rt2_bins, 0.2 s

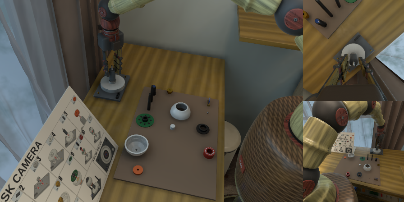R 700 -398 99, 0 0 -100, 78 62 0, 37. Camera 541 537 829, -2 -72 -69, -100 -4 6

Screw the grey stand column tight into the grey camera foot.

0 128 128 128 129 129 137 184
